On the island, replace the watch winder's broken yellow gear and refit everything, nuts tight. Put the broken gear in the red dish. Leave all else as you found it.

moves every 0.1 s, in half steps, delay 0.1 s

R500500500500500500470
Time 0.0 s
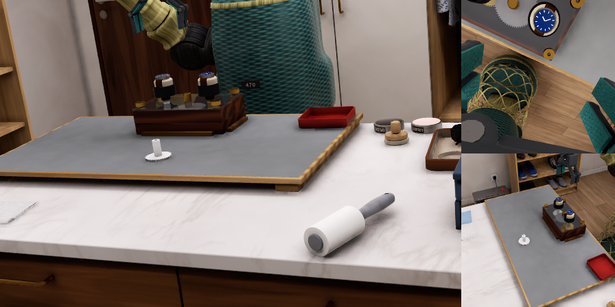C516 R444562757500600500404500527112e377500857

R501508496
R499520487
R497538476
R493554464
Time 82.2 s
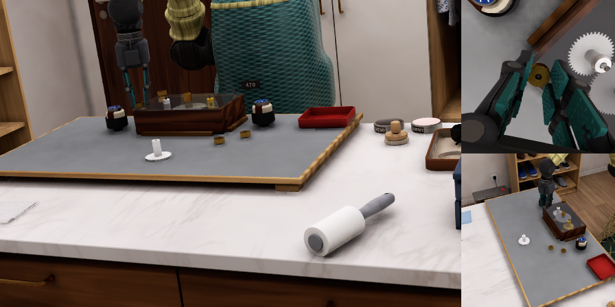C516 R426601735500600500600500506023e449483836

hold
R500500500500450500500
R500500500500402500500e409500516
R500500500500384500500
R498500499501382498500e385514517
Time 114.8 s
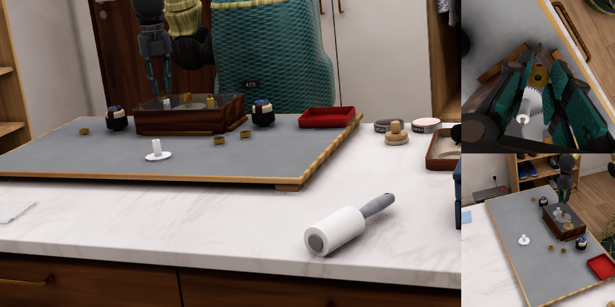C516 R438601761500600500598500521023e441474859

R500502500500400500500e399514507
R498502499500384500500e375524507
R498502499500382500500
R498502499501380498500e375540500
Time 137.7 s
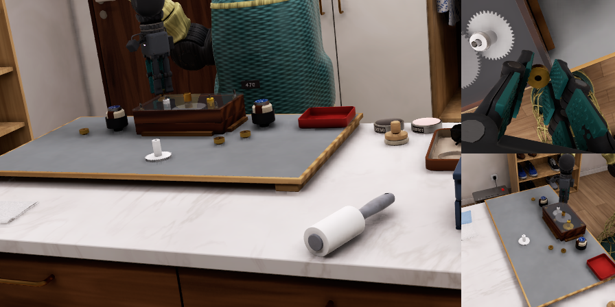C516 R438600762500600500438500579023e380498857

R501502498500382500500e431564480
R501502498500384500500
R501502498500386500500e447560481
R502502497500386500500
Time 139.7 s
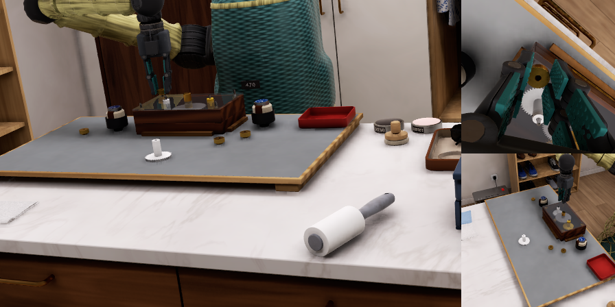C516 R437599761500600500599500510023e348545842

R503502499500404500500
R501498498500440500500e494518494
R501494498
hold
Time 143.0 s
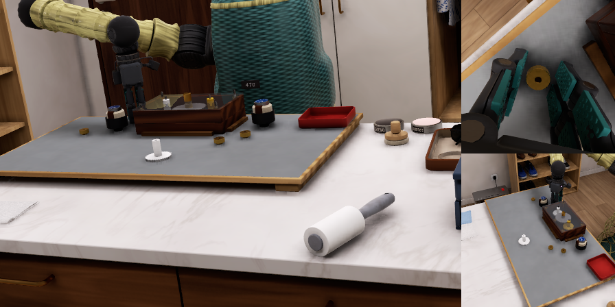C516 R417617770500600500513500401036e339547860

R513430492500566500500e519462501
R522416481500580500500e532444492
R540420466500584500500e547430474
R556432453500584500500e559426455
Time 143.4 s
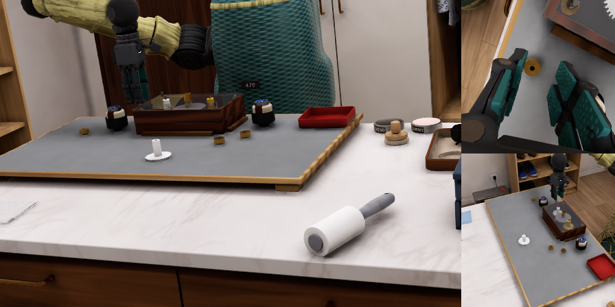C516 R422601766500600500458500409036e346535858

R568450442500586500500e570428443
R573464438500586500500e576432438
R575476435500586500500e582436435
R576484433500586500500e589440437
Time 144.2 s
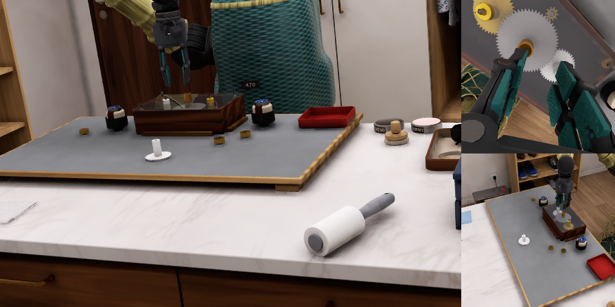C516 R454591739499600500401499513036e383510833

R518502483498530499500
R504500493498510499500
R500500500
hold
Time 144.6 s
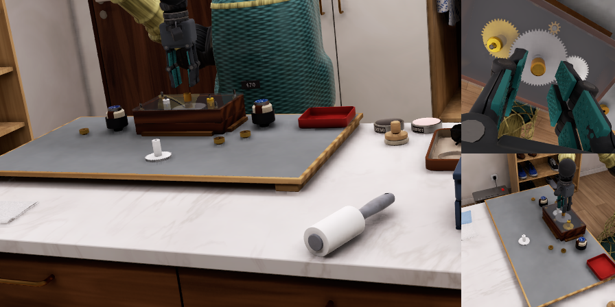C516 R456592737500600500404500527036e386508831

hold
hold
R502512501
R502526501
R500540500
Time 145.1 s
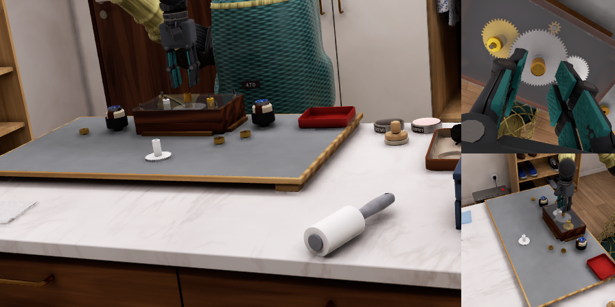C516 R456593737500600500404500527036e386509830

R500544500e495514487
R500530500
R500512500
hold
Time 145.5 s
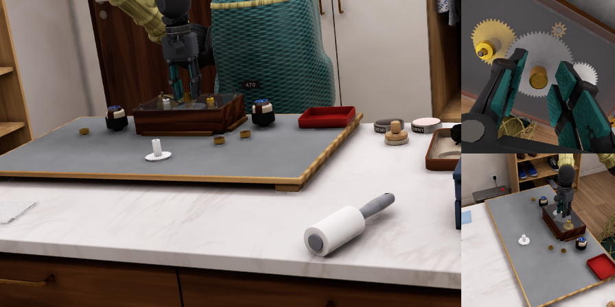C516 R456601737500600500404500527036e386511828

R502500501500500500464
hold
hold
hold
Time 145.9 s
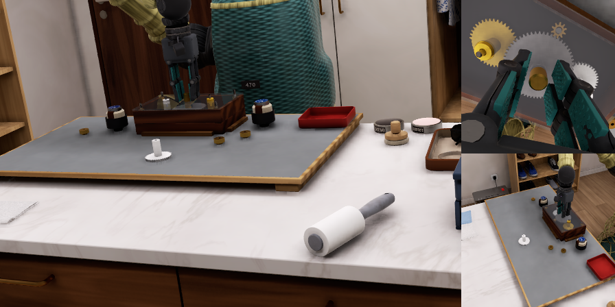C516 R456601737500600500404500527017e386511828

hold
hold
R500480500
R498460499
R492452497
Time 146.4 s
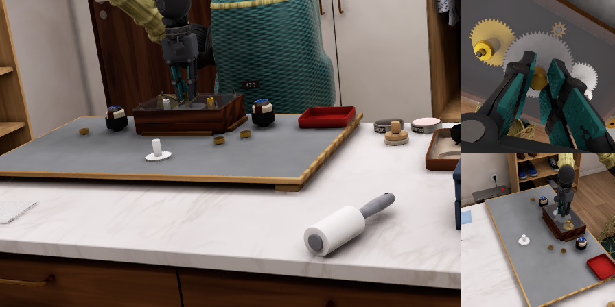C516 R456598737500600500404500527017e386509830

R479454488e493498510
R451464472e482510505
R427476458e478518500
R416486453e476522496
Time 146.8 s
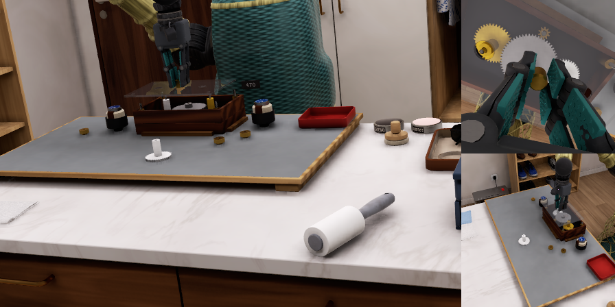C516 R449590733500600500404500526017e383511831

R414496452e478524493
R414504452e479526488
R415512450e481530485
R417524451499500502500e483532482
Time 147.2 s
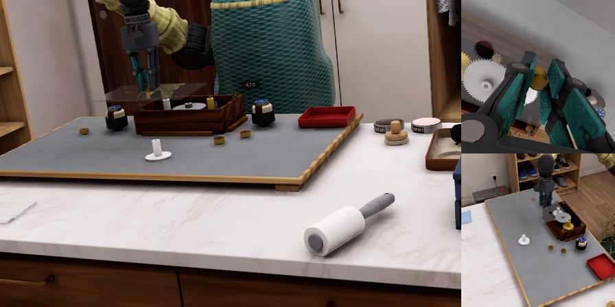C516 R430589722501600500404501527017e378517829

R418532454e483536479
R424544459
R434558462
R452574470
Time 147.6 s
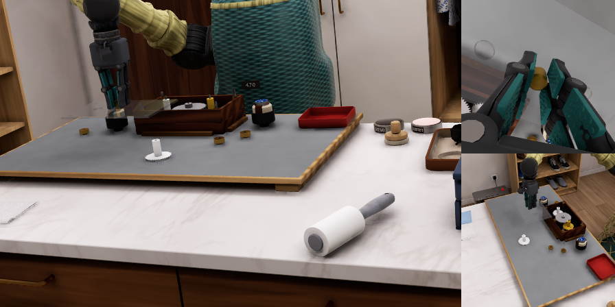C516 R412598711501600500404501527017e374525824

R470584480e486540478
R487570491e487534484
R498550499e492520490
R503526502
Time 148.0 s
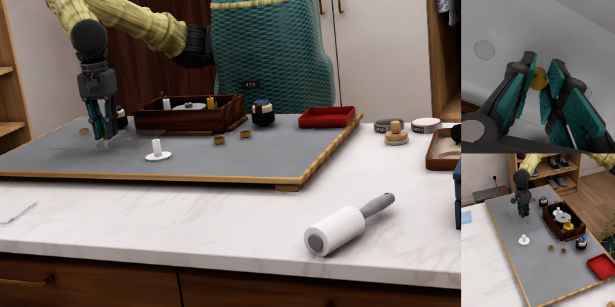C516 R406615708500600500404500527017e372532820

R502508501
hold
R502500501
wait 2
R500502500500500500513
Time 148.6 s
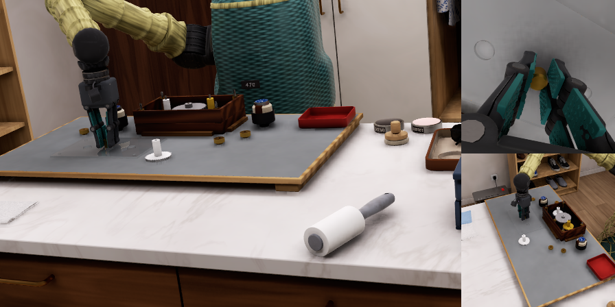C516 R406617708500600500404500527017e371533820

hold
hold
hold
hold
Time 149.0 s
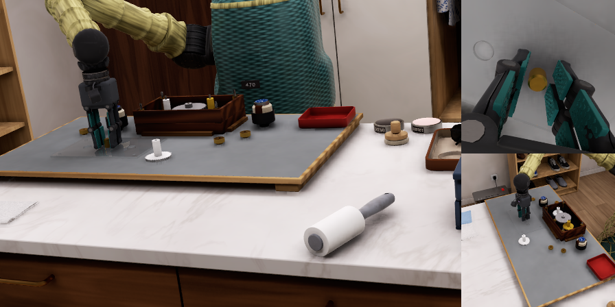C516 R406617708500600500404500527030e371533820

hold
R502478501
R503456502500500500506
R518446510
R537450520e508476513
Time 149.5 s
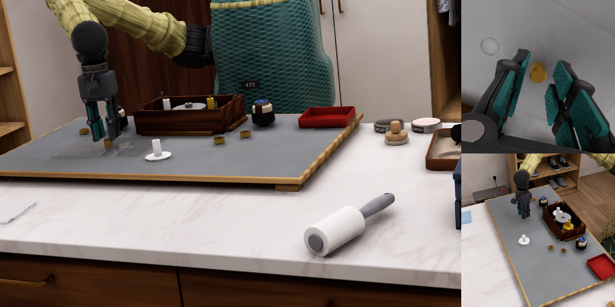C516 R407610709500600499404501527036e373529822

R563458533e510470517
R582462546e515462520
R592466553e518460520
R597472553e522462517
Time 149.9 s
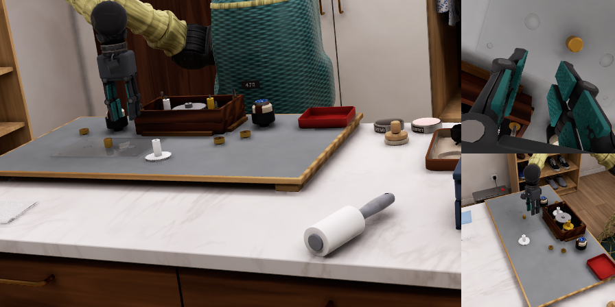C516 R424601718500600499404500527036e376521826

R595480552e524466514
R597482553e527468511
R597482553e528468509
R593486551e528468505
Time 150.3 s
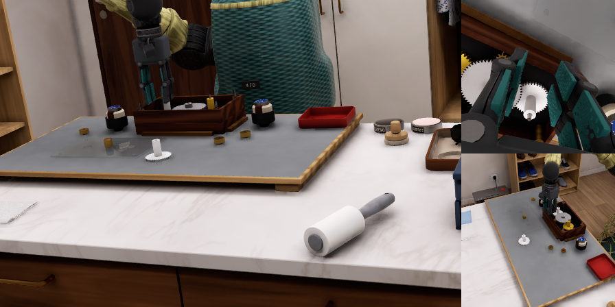C516 R444597730500600499404500527036e382513829

R576494541e523478501
R552500530
R526504515
hold
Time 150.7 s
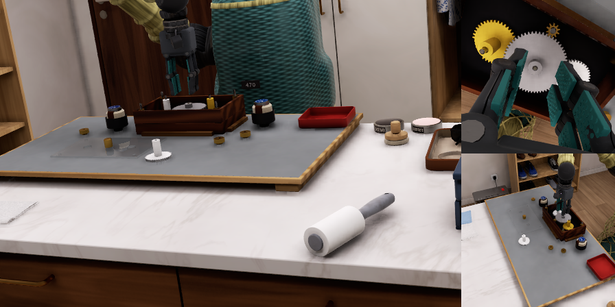C516 R456597737499600499404500527036e386509830

hold
hold
R500510500
R500524500
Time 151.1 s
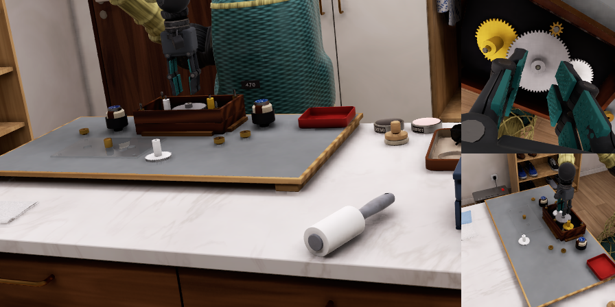C516 R456597737500600500404500527036e386510829

R500536500
R500540500
R500528500e495512489
R500510500
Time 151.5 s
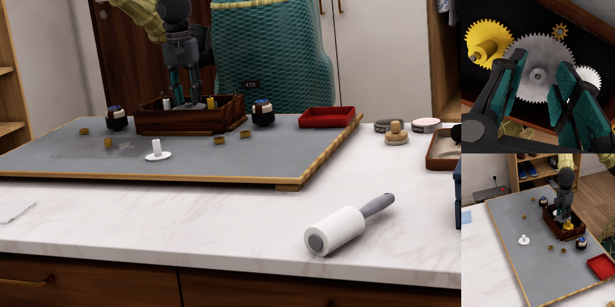C516 R456605737500600500404500526036e385512827

hold
hold
R503500499500500500464
hold
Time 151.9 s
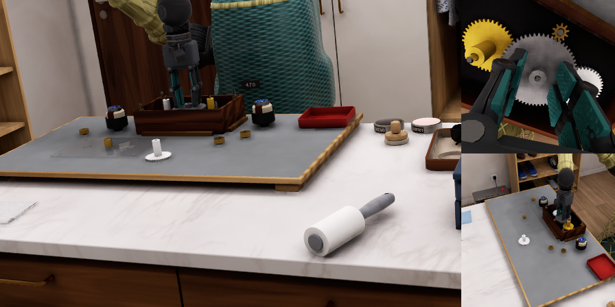C516 R456605737500600500404500526035e385512827

hold
hold
hold
hold
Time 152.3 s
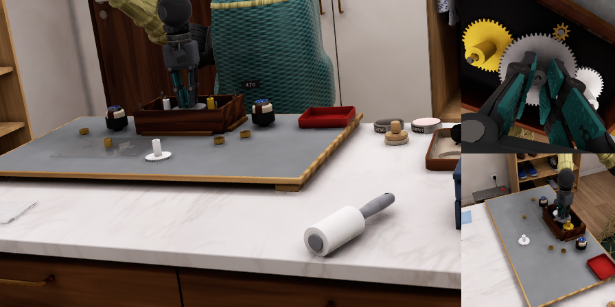C516 R456605737500600500404500526015e385512827

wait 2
R500480500
R500460500
R501446498
R500444493e506490509
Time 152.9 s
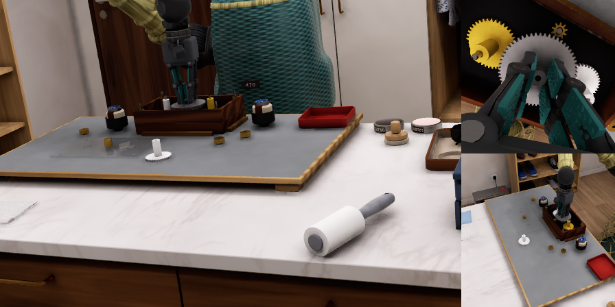C516 R456600737500600500404500527015e386510829

R497454469e510500492
R493468442e520508470
R493482418e530516452
R493496406e535524441
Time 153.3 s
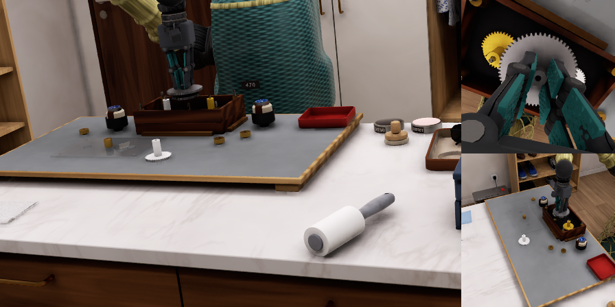C516 R455591728500600500404500526015e390511824

R490510404e536532435
R490522404e536538435
R492536408e535544434
R493548418e531546439
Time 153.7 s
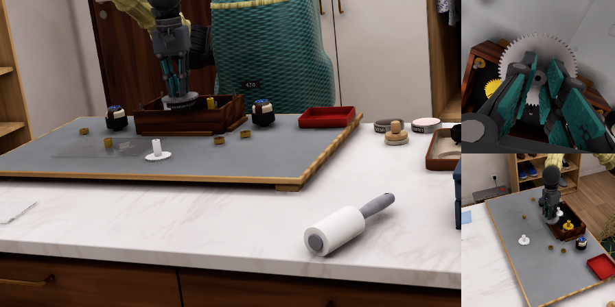C516 R453594707501600501404500526015e398520809

R494562441e520542453
R497572464e509538465
R498564484e500528478
R499548497e496518488
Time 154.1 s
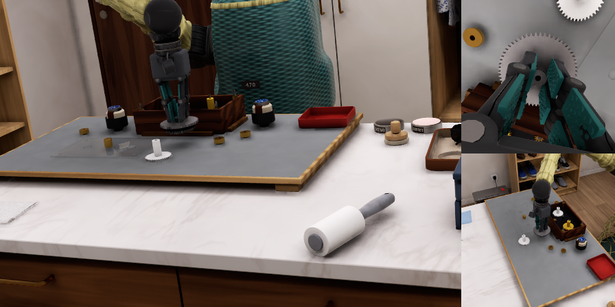C516 R452607695500600500404500527015e401528801

R499526502
R501512503
R502504501
hold
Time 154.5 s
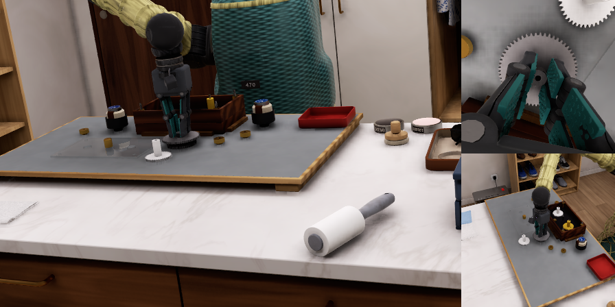C516 R452613695500600500404500527015e400529800

hold
R500500500
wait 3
R500502500
hold
hold
R500502500500500500515
hold
hold
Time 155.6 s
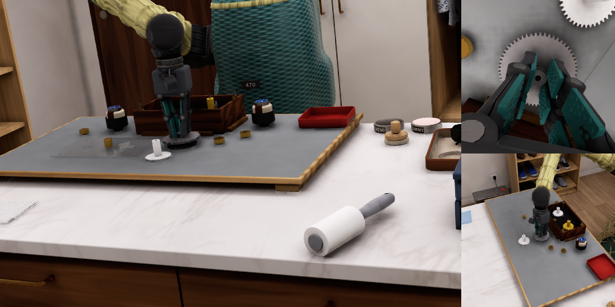C516 R452613695500600500404500527022e400530800

hold
hold
hold
R500482500
R502464504500500500506
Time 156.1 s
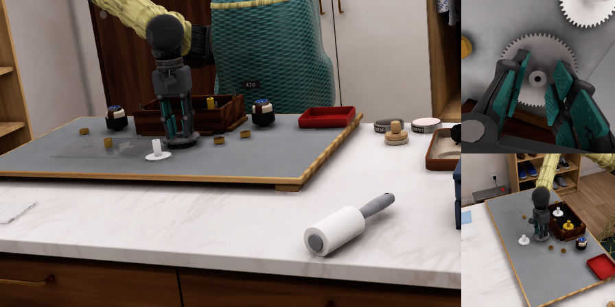C516 R452612695500600500404500527030e400529801

R513450521
R522448539e495466528
R531450557e490462537
R538458572e491456542
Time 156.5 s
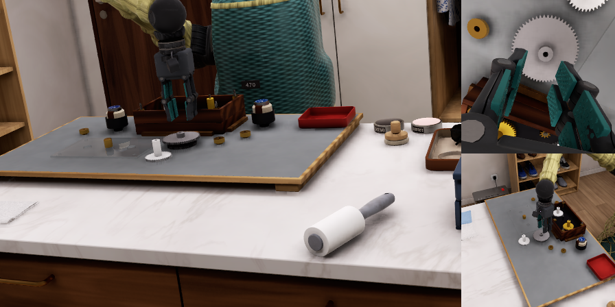C516 R456601703500600499404500527036e399522807

R543466580e491456545
R544472581e493460543
R544480581e495464540
R542486577e495468535
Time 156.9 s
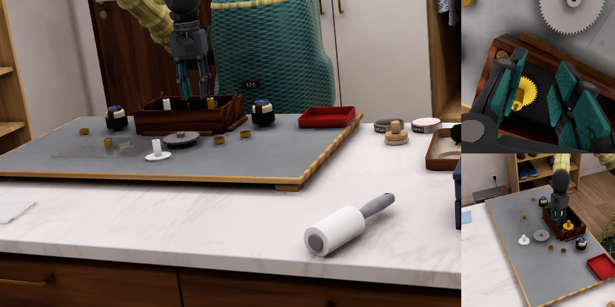C516 R466595721500600499404500526036e398512817

R534494561e497478527
R524502540e499488516
R513504521
hold
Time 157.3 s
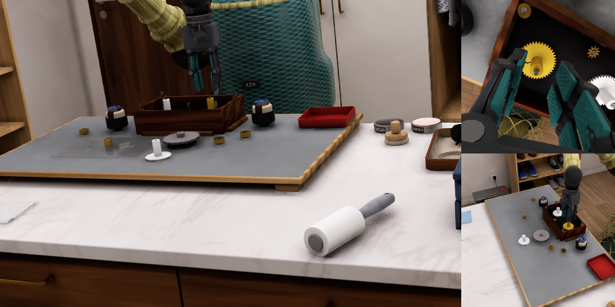C516 R471595730500600499404500527036e397508821

hold
hold
R500512500
R500524500
R500536500
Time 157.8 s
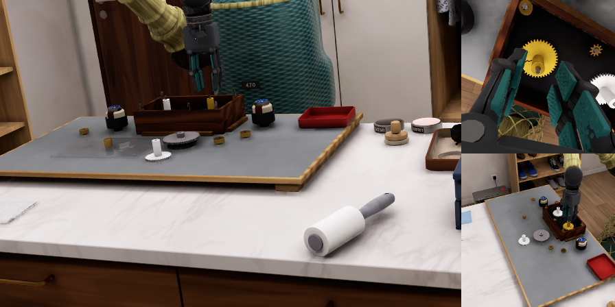C516 R471596731500600500404500527036e397509820

R502540501
R502538501e495514487
R500528500
R500516500
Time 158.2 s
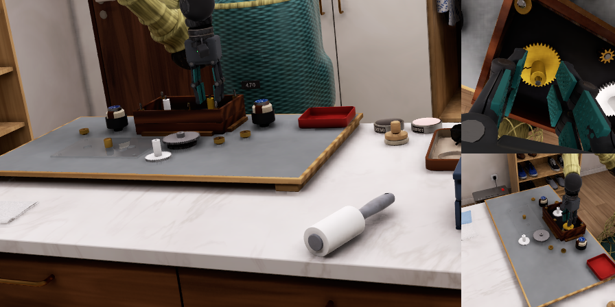C516 R471604731500600500404500527036e397512818

R502506501
R502502501
R500502500500500500464
R500500500
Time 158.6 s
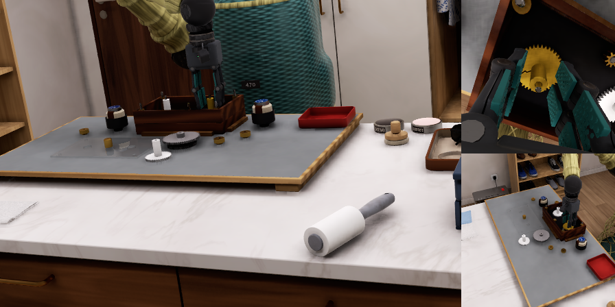C516 R471606731500600500404500527036e397512818

hold
hold
hold
hold
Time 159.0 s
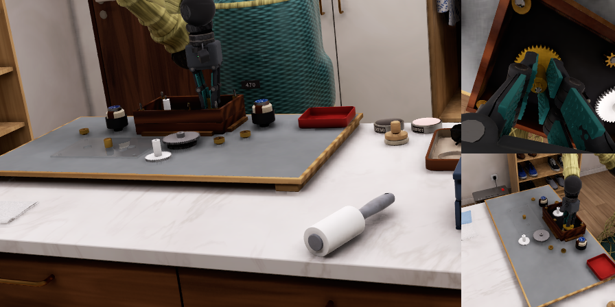C516 R471606731500600500404500527013e397512818

R500480500
R500458500
R500440500e502484516
R503432499e503484517
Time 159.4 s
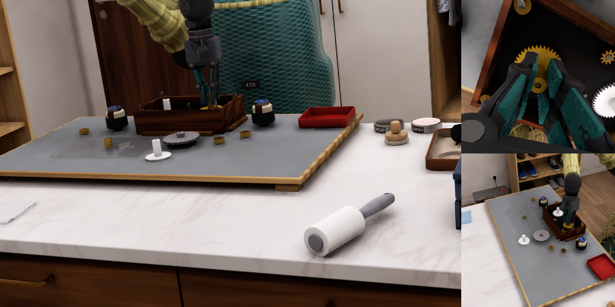C516 R471600731500600500404500526013e397509820

R509442497e510486509
R522460493e520490499
R553478483e541494479
R580492474e563498460
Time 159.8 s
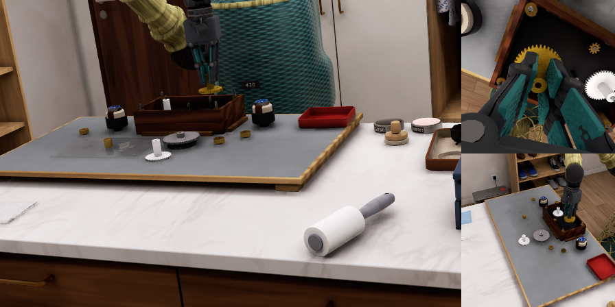C516 R474589729500600500404500526013e402507819

R594504467e575502454
R598510465e577508450
R597514467e578512452
R596516468e578514456
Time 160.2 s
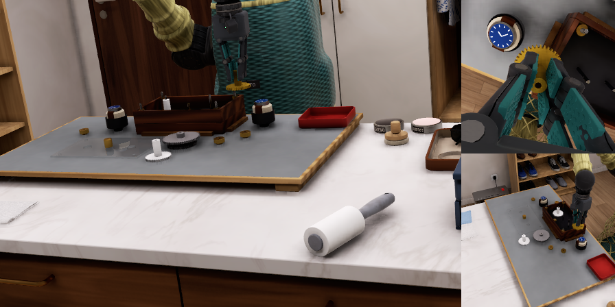C516 R495590722500600500404499527013e420508809

R599518468e578520456
R599518468e580524457
R596520468e582526461
R596522468e583530462
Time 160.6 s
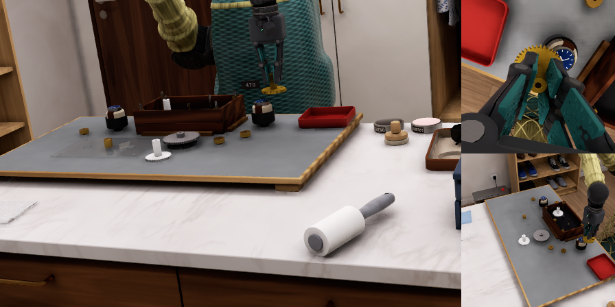C516 R517594715500600501404499527013e438514799

R596524468e583532462
R591524469e580534467
R572522476e564530476
R547520484e543524483
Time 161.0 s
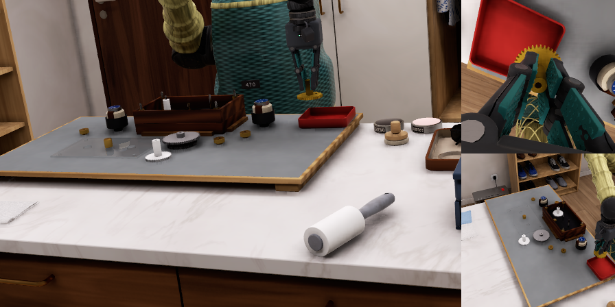C516 R537599709500600501404500526013e456521792

R523510491
hold
hold
hold
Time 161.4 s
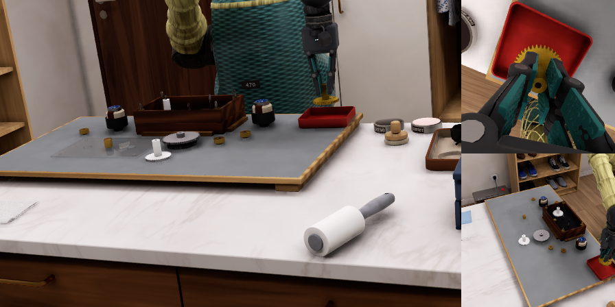C516 R542601707500600500404500527013e458523791

R497516493
R496532488
R498540489
R501538496
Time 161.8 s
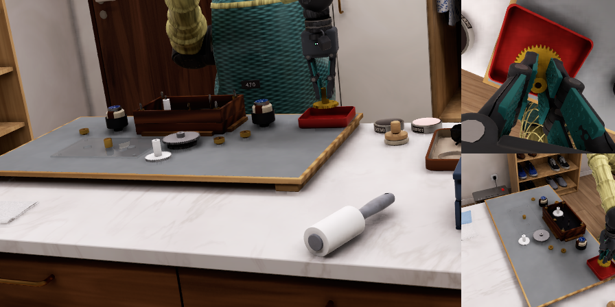C516 R541606706500600500404500527013e459525789

R499530502
R499524502e494510494
R500516500e494510494
R500510500
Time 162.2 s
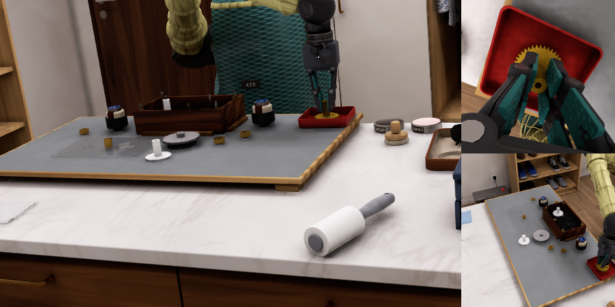C516 R541612706500600500404500527013e458527788

hold
hold
R500502500500500500517
hold
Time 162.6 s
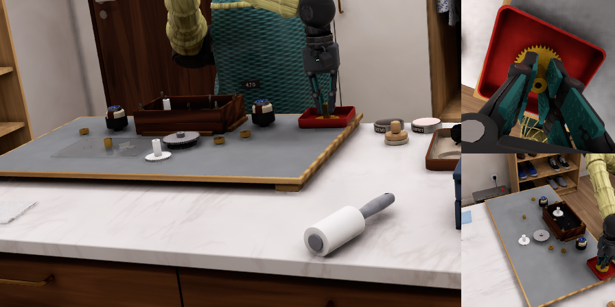C516 R541613705500600500404500527013e458528788

hold
hold
hold
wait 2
R500478500
